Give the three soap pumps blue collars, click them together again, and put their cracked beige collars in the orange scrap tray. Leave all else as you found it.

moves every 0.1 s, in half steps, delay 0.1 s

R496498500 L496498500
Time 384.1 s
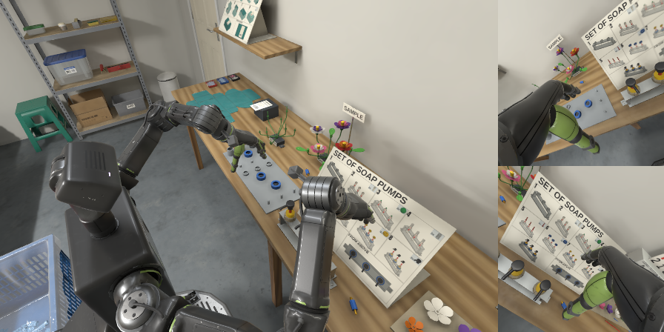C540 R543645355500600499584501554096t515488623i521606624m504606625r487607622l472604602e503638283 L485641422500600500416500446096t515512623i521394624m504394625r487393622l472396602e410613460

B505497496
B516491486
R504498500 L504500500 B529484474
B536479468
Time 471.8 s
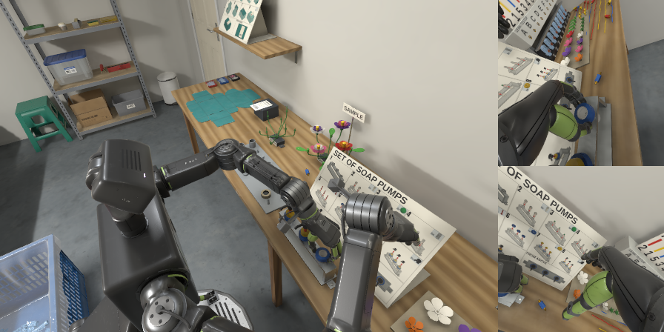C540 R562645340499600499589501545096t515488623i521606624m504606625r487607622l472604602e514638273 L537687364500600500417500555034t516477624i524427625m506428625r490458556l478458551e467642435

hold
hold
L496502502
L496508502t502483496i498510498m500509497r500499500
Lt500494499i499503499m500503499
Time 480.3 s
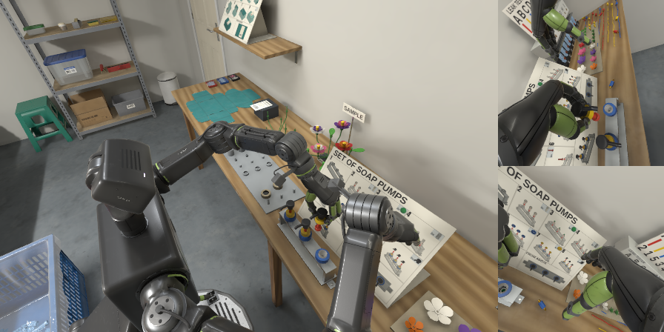C540 R562645340499600499589501545096t515488623i521606624m504606625r487607622l472604602e514638273 L536655372499600500417500556020t516468623i524432625m507434625r490457556l478459551e462625438

L506552464e515518479
L503558478e507510490
L501550490e504504494
L498536496e504510498
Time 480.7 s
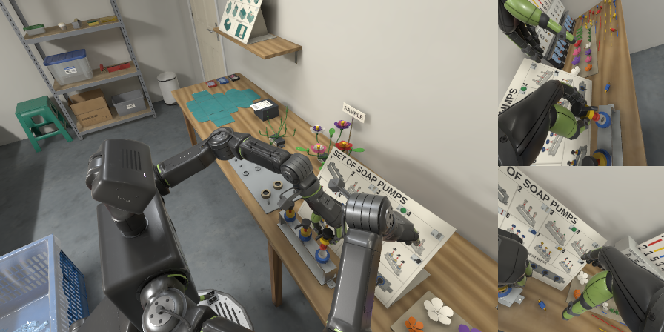C540 R562645340499600499589501545096t515488623i521606624m504606625r487607622l472604602e514638273 L538667364500600500417500555020t516468623i524432625m507434625r490457556l478459551e465628432

L496520500
L496510502
hold
hold
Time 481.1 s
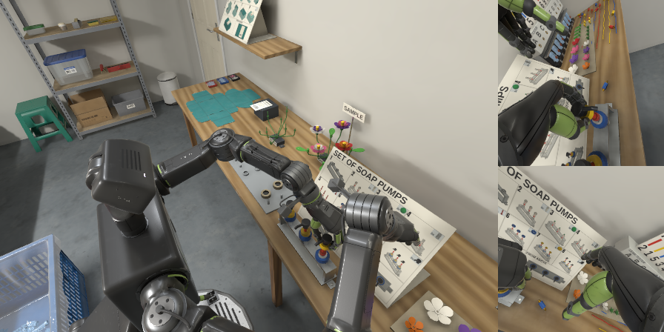C540 R562645340499600499589501545096t515488623i521606624m504606625r487607622l472604602e514638273 L538671364500600500417500555020t516468623i524432625m507434625r490457556l478459551e466630433

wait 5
L498496504
L498494506
L496496506
L496502502
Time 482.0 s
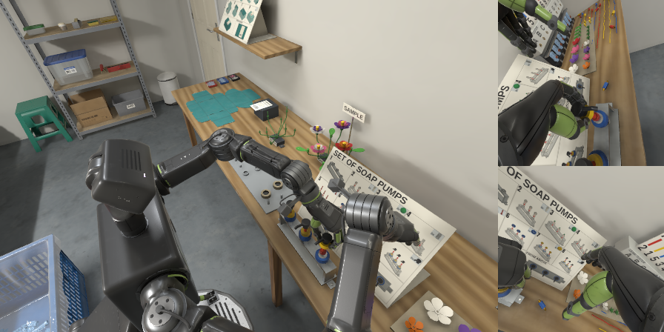C540 R562645340499600499589501545096t515488623i521606624m504606625r487607622l472604602e514638273 L538671365500600500417500555020t516468623i524432625m507434625r490457556l478459551e466630433

L500508502
L502514502
L500520502500500496500
L496524502500500494500
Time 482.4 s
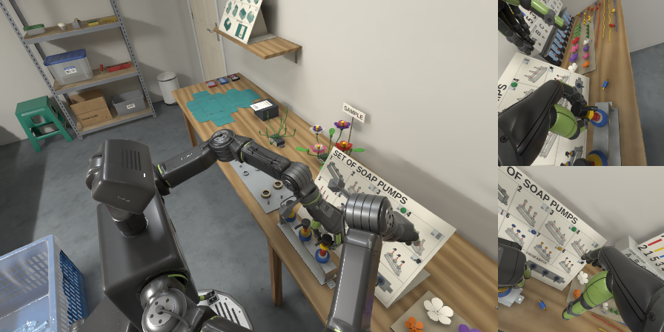C540 R562645340499600499589501545096t515488623i521606624m504606625r487607622l472604602e514638273 L538673365500600500417500555020t516468623i524432625m507434625r490457556l478459551e466631433

L490524501501500492500
L488522501499500490500
L490514499
L494506500
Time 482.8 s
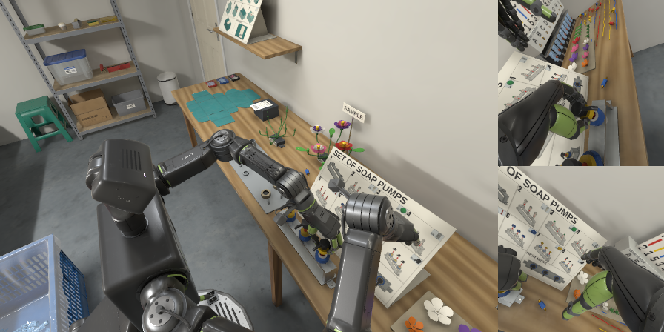C540 R562645340499600499589501545096t515488623i521606624m504606625r487607622l472604602e514638273 L537679365506600499417506555020t516468623i524432625m507434625r490457556l478459551e465633437

L496500500
hold
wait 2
L496504502500500498500
L496510500
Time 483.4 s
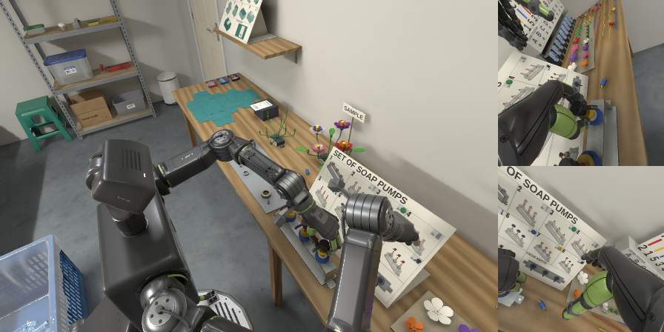C540 R562645340499600499589501545096t515488623i521606624m504606625r487607622l472604602e514638273 L537679365506600499417506555020t516468623i524432625m507434625r490457556l478459551e465633437

L498512500
L500512500
L500516502
L498516500
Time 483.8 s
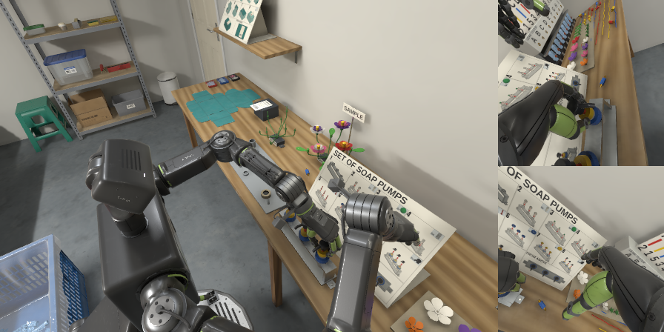C540 R562645340499600499589501545096t515488623i521606624m504606625r487607622l472604602e514638273 L537682365507600499417506555020t516468623i524432625m507434625r490457556l478459551e465635437

L496516502
L496518502
L496520502
L496520502e502502496
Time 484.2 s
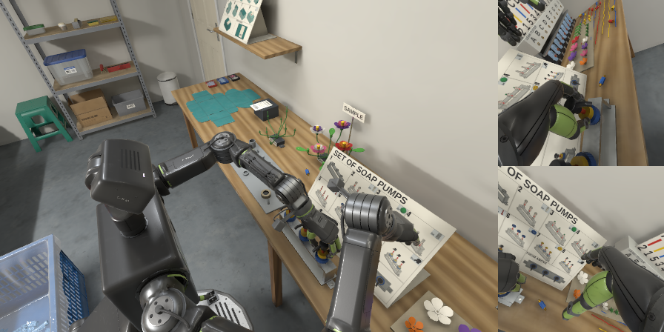C540 R562645340499600499589501545096t515488623i521606624m504606625r487607622l472604602e514638273 L537684365508600499417507555020t516468623i524431625m507434625r490457556l478459551e465636438

hold
hold
hold
L496512502
L496504502
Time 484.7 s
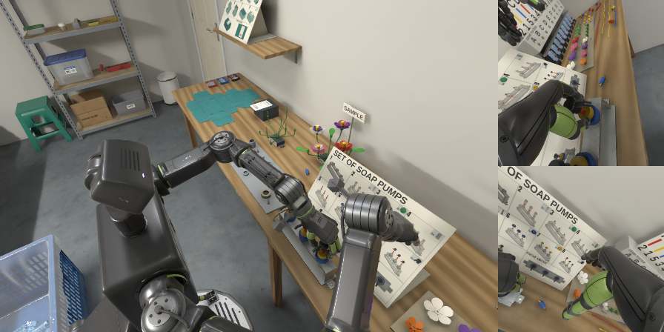C540 R562645340499600499589501545096t515488623i521606624m504606625r487607622l472604602e514638273 L537684365508600499417508555020t516468623i524432625m507434625r490457556l478459551e465635438

L496496502
L496490502
L496490502
L496488502
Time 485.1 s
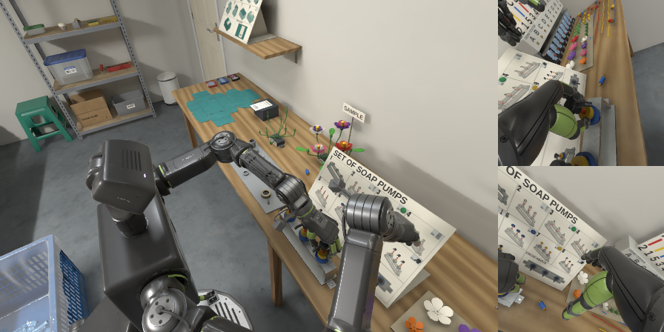C540 R563645340499600499589501545096t515488623i521606624m504606625r487607622l472604602e514638273 L537684365507600499417506555020t516468623i524431625m507434625r490457556l478459551e465635437

hold
Lt505468485i497523492m499519491
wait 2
L496494502
L496496502t503475490i498517495m499515494
L496496502t501491497i499506498m500505498
Lt500501500i500499500m500499500
Lt500503500i500497500m500497500
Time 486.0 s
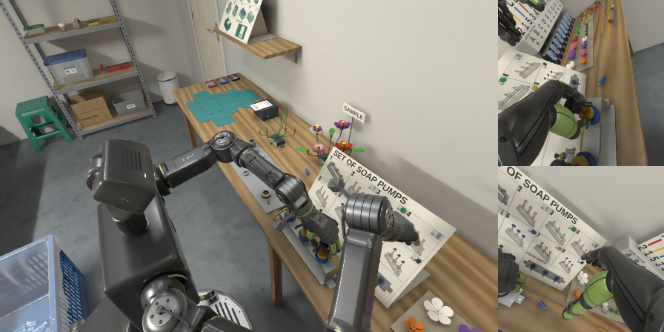C540 R562645340499600499589501545096t515488623i521606624m504606625r487607622l472604602e514638273 L537684365507600499417506555020t516468623i524431625m507434625r490457556l478459551e465635438

Lt500505500i500496500m500495500
Lt499512501i499492500m500492500r500502504l500500503
Lr500501504l500501503
Lt499507501i500499500m500497500r500502507l501502506
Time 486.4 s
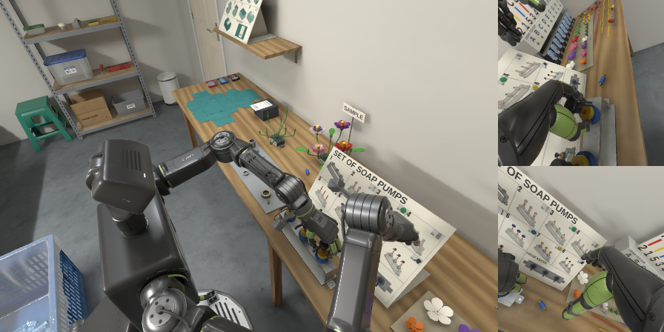C540 R562645340499600499589501545096t515488623i521606624m504606625r487607622l472604602e514638273 L537683365507600499417506555032t516474623i524426626m507428626r490458557l478459552e465635438

Li500503500
Lr500500503l500500503
L498496500r500500502l500500502
L498480500r500500502l500500502
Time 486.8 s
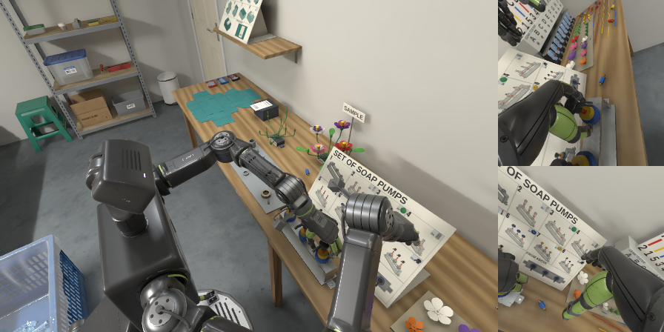C540 R562645340499600499589501545096t515488623i521606624m504606625r487607622l472604602e514638273 L537684365507600499417506555041t515481624i523425626m507425626r490459563l479461557e465635438

L498456502
L496426502r500500502
L492406505e490454493
L476416524500504500500e481458515
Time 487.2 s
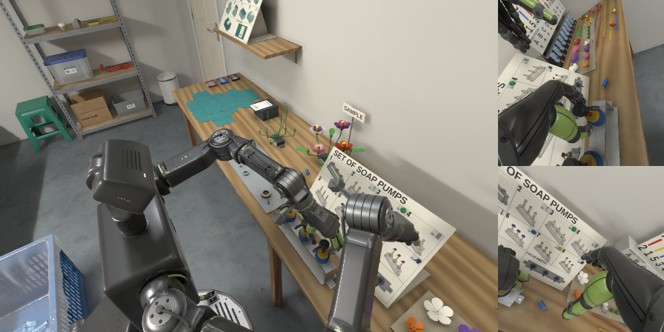C540 R562645340499600499589501545096t515488623i521606624m504606625r487607622l472604602e514638273 L537675365507600499417506555041t515481624i523425626m507425626r490459565l479461559e464631437

L457438547500506502500
L441462570500508502500
L430478581500510502500
L426486587502512504500e440506580
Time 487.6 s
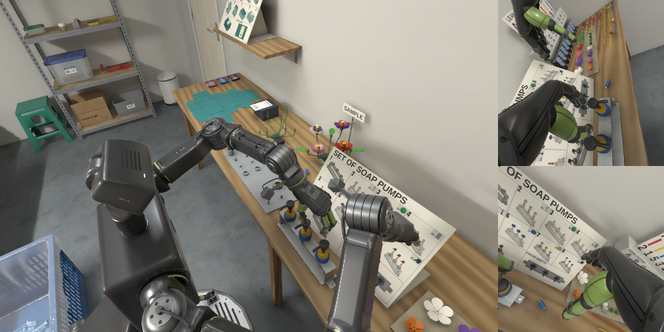C540 R562645340499600499589501545096t515488623i521606624m504606625r487607622l472604602e514638273 L531662371507600499419506558041t515481624i523425626m507425626r490459566l479461559e458625446

L424486585502512504500e435508576
L424486583500512502500e431510570
L424486585500510502500
L426486587502510504500
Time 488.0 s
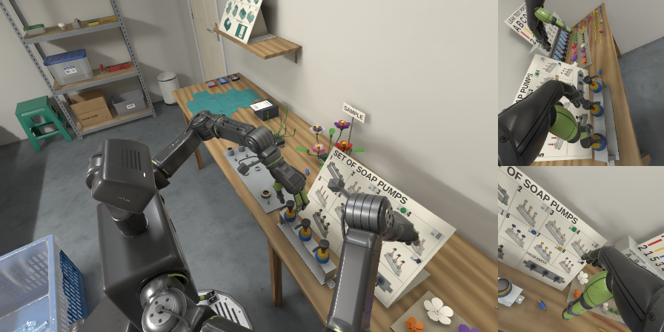C540 R562645340499600499589501545096t515488623i521606624m504606625r487607622l472604602e514638273 L514658392505600499424505565041t515481624i523425626m507425626r490459566l479461559e443627463

L426488585502512504500
L424488587500512504500
L424486587500512504500e417516541
L424486587500510504500
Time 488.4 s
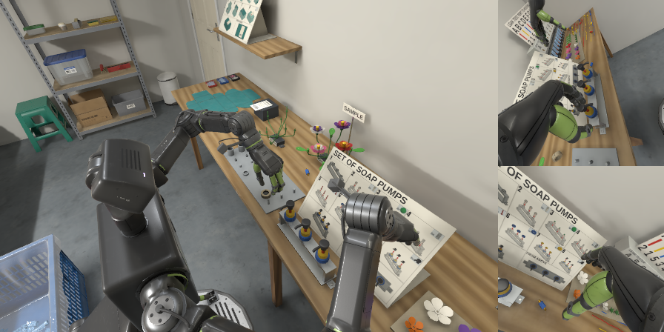C540 R562645340499600499589501545096t515488623i521606624m504606625r487607622l472604602e514638273 L498656410504600499430503571041t515481624i523425626m507425626r490459566l479461559e426632475

L426486585502510504500
L426486585502512504500
L426488583500512504500
L433494578500510504500e429516511
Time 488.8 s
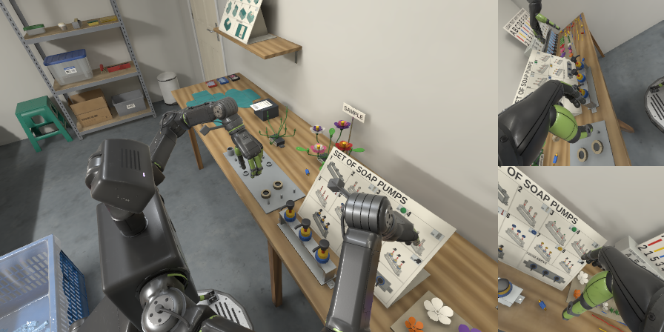C540 R562645340499600499589501545096t515488623i521606624m504606625r487607622l472604602e514638273 L482653429502600500436501577041t515481624i523425626m507425626r490459566l479461559e408636482

L441502568502508502500e437510506
L461514545502506502500
L481524521
L494522506
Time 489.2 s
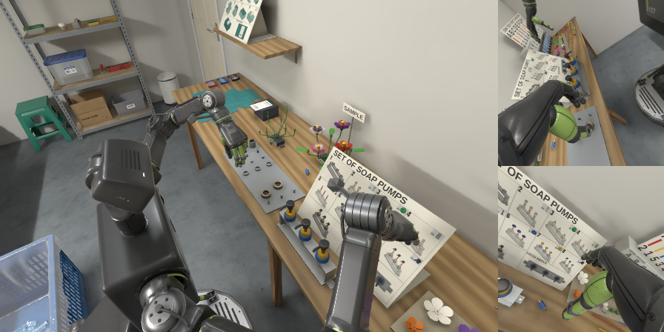C540 R562645340499600499589501545096t515488623i521606624m504606625r487607622l472604602e514638273 L470653443501600500440501580041t515481624i523425626m507425626r490459566l479461559e395639483

L498510502
L498502500
hold
hold
hold
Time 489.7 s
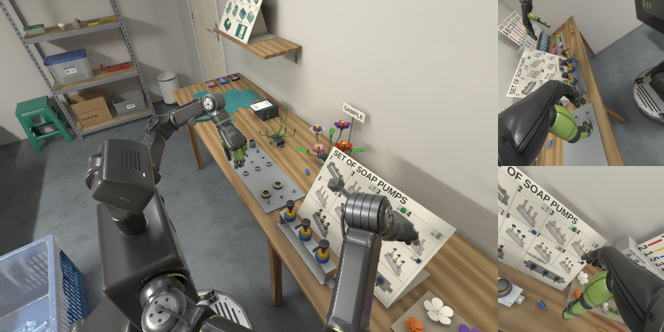C540 R562645340499600499589501545096t515488623i521606624m504606625r487607622l472604602e514638273 L469657444500600500441500581041t515481624i523425626m507425626r490459566l479461559e393640484

hold
hold
L500500498
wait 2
L498498498
hold
L498496498
R498492500e500494500 L498492498e500494500
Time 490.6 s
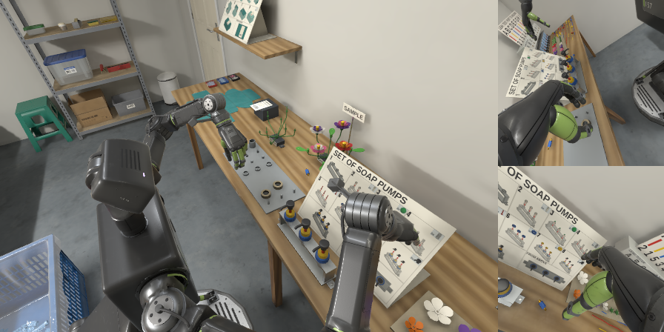C540 R562645340499600499589501545096t515488623i521606624m504606625r487607622l472604602e514638273 L469657443500600500441500581041t515481624i523425626m507425626r490459566l479461559e394640484

R498482500e500482500 L498482500e500484500
R498470500e500472500 L498470500e500472500
R498460498e500464500 L498460500e500464500
R498450498e502458504 L498450498e504458500
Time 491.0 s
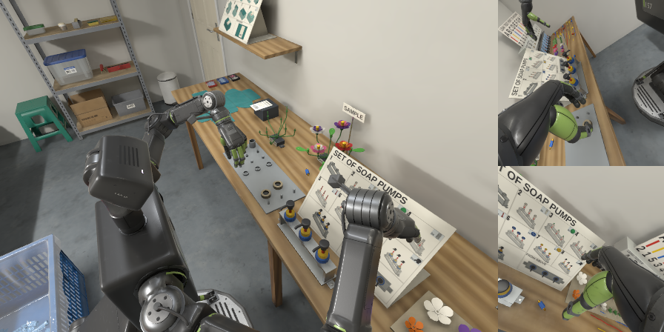C540 R562641341499600499589501545096t515488623i521606624m504606625r487607622l472604602e514635273 L469653443500600500441500581041t515481624i523425626m507425626r490459566l479461559e394637484

R498446500e502452504 L498446498e504454500
R498448500e500452502 L498450500e502454500
R498456500e500458500 L498456500e500458500
R498460500e500460500 L498460500e500460500
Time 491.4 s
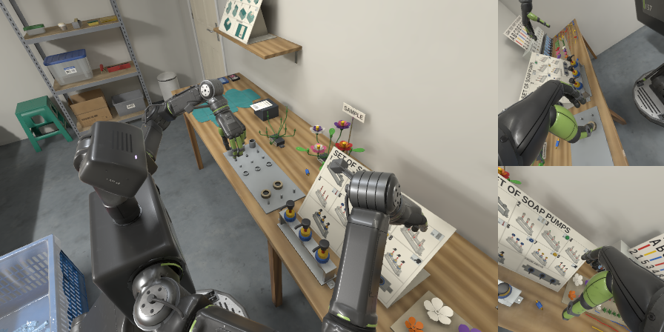C540 R562631340499600499589501545096t515488623i521606624m504606625r487607622l472604602e514625274 L469643443500600500441500581041t515481624i523425626m507425626r490459566l479461559e394627483

R498458498e500460500 L498458500e500458500
R498454498e500458500 L498454500e500458500
R498458498e500458500 L498458498e500458500
R498458500e500460500 L498460498e500460500
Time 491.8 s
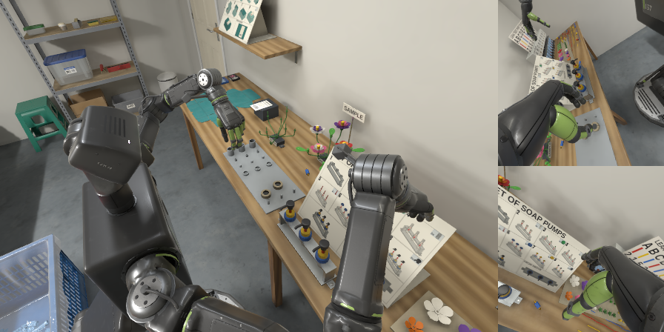C540 R562622340499600499589501545096t515488623i521606624m504606625r487607622l472604602e514616273 L469634443500600500441500581041t515481624i523425626m507425626r490459566l479461559e394618483

R498456500e500460502 L498458500e502460500
R498458500e500462502 L498460500e502462500
R496464498e500466500 L498462498e502464500
R496464498e500466500 L498462498e502464500
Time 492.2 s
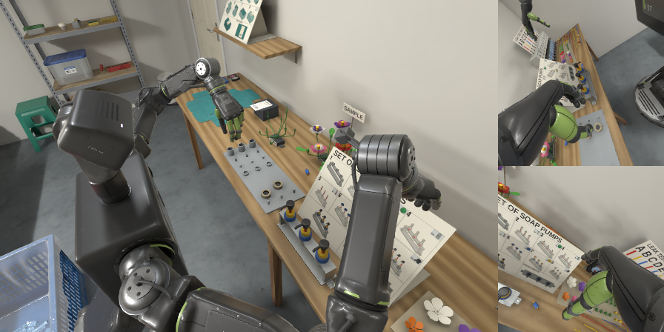C540 R562613341499600499589501545096t515488623i521606624m504606625r487607622l472604602e514607274 L470625443500600500441500581041t515481624i523425626m507425626r490459566l479461559e394610483

R498462498e500464500 L498462498e500464500
R498464500e502464502 L498464500e500466500
R498462500e502464500 L498462500e500464500
R498460500e500460500 L498462500e500460500
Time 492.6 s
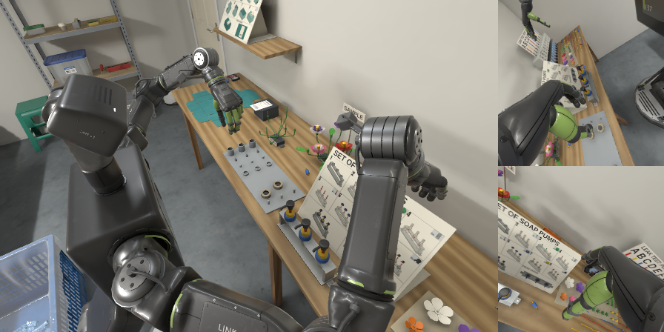C540 R562606340499600499589501545096t515488623i521606624m504606625r487607622l472604602e514600273 L470617443500600500441500581041t515481624i523425626m507425626r490459566l479461559e394602483

R498464498e500464498 L498466498e498462500
R498474498e500472496 L496474498e498470500
Le500482500
hold
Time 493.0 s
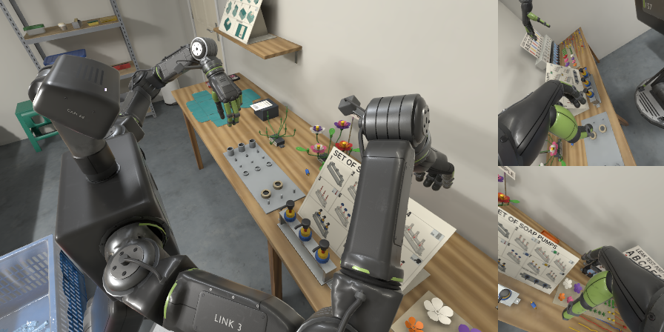C540 R562599340499600499589501545096t515488623i521606624m504606625r487607622l472604602e514592273 L470611443500600500441500581041t515481624i523425626m507425626r490459566l479461559e394594484

R496498498
hold
hold
hold
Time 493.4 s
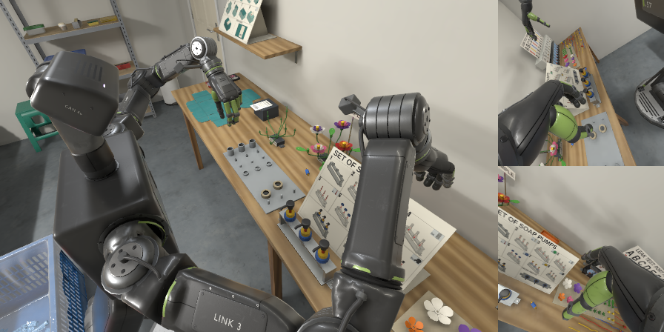C540 R562599340499600499589501545096t515488623i521606624m504606625r487607622l472604602e514592273 L469611443500600500441500581041t515481624i523425626m507425626r490459566l479461559e393594484

R498496502
R495498508504500502500
R491500515508498505500
R486502527514496505500e500500500
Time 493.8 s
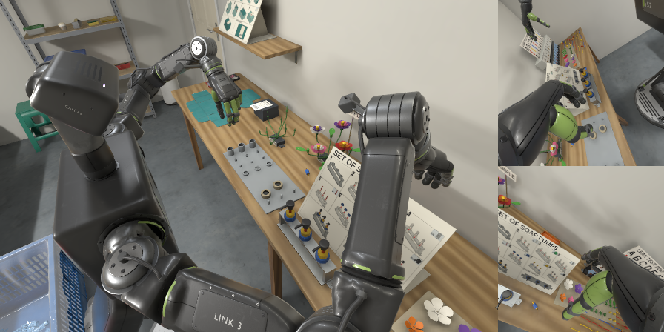C540 R562599342498600501589501545096t515488623i521606624m504606625r487607622l472604602e514592273 L470611443500600500441500581041t515481624i523425626m507425626r490459566l479461559e393594484

R481504541520496507500e500502500
R477502551523496512500e502502504
R470502560529494518500e504504506
R463498568535494522500e504502506
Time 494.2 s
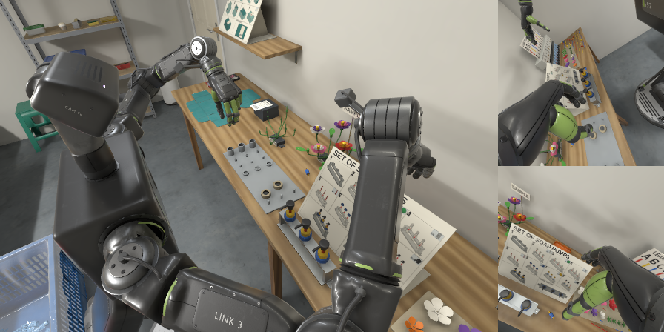C540 R558600350492599513588500548096t515488623i521606624m504606625r487607622l472604602e514592273 L469611443500600500441500581041t515481624i523425626m507425626r490459566l479461559e393594484

R457496573538496527500e504504506
R449492579542498535500e504508506
R440484580547500541500e504506506
R438474580549502549500e504508506
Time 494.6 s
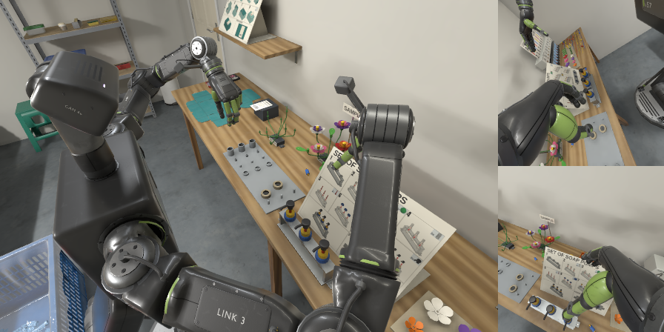C540 R547598370469585542586506551096t515488623i521606624m504606625r487607622l472604602e515593275 L470611443500600500441500581041t515481624i523425626m507425626r490459566l479461559e393594484

R439464578550502558500e504508506
R441454572552506568500e504508506
R447446567551508576500e504510506
R460440557550512586500e504510506
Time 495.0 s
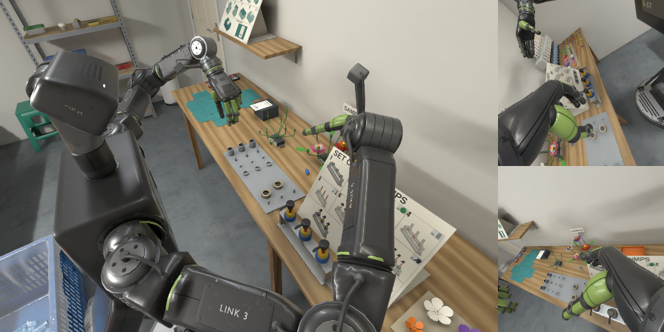C540 R533589388442543569581525553096t515488623i521606624m504606625r487607622l472604602e516594276 L469611443500600500441500581041t515481624i523425626m507425626r490459566l479461559e393594484

R477436549548514593500e503506508
R497438540547516601500e503506508 L498496498
R520446529543520607500e505514510
R545458521538522615500e505514510
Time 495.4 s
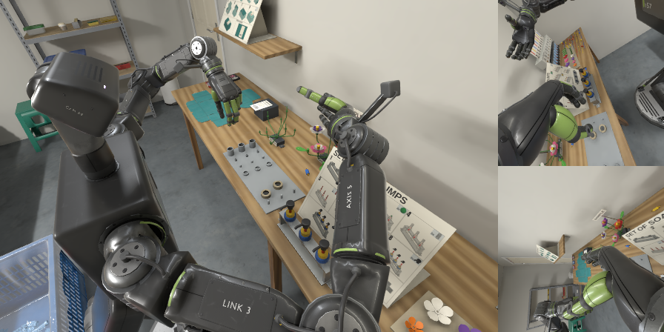C540 R531573399445473579558556559096t515488623i521606624m504606625r487607622l472604602e517595278 L469610443500600500441500581041t515481624i523425626m507425626r490459566l479461559e393594484

R565474512538524621500e505508512
R580490505536526625500
R582498500538526627500
R575500495540522623500
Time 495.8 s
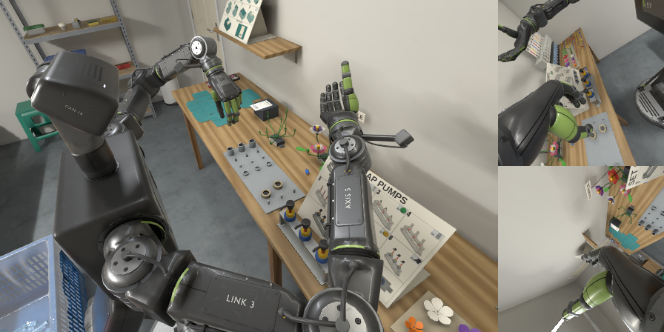C540 R545567401499430572516571569096t515488623i521606624m504606625r487607622l472604602e518597280 L470610443500600500441500581041t515481624i523425626m507425626r490459566l479461559e393594484

R563498492540518617500e506492522
R547496491543516607500e505480520
R533494490545514601500e505480522
R523500492546512597500e504482524 L498498498
